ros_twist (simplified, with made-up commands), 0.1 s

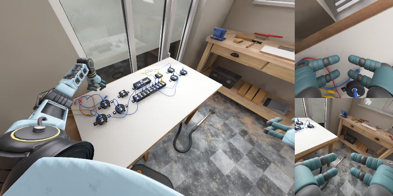R 491 -395 233, 93 0 -36, 11 -96 27, 25, tips 19 -21 109, 19 21 109, -19 21 109, -19 -21 109. L 476 576 53, 0 1 -100, 58 -82 0, 15, tips 19 16 109, 19 -16 109, -19 -16 109, -19 16 109. Base. Head 22 50. Camera 121 27 591, 59 25 -76, 38 -92 0

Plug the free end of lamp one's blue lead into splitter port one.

right_twist: {linear: {x: 0.000, y: 0.000, z: 0.000}, angular: {x: 0.00, y: 0.00, z: 0.00}}
right_gripper: {position: 0.025}
right_thumb: {thumb_x: 0.000, thumb_y: 0.000, thumb_z: 0.000}
right_index: {index_x: 0.000, index_y: 0.000, index_z: 0.000}
right_middle: {middle_x: 0.000, middle_y: 0.000, middle_z: 0.000}
right_ring: {ring_x: 0.000, ring_y: 0.000, ring_z: 0.000}
left_twist: {linear: {x: -0.009, y: -0.096, z: 0.000}, angular: {x: -0.02, y: -0.02, z: -0.90}}
left_gripper: {position: 0.016}
left_thumb: {thumb_x: 0.000, thumb_y: 0.000, thumb_z: 0.000}
left_index: {index_x: 0.000, index_y: 0.000, index_z: 0.000}
left_middle: {middle_x: 0.000, middle_y: 0.000, middle_z: 0.000}
left_ring: {ring_x: 0.000, ring_y: 0.000, ring_z: 0.000}
cmd_vel: {linear: {x: 0.000, y: 0.000}, angular: {z: 0.00}}
head: {pan: 0.00, tilt: 0.00}
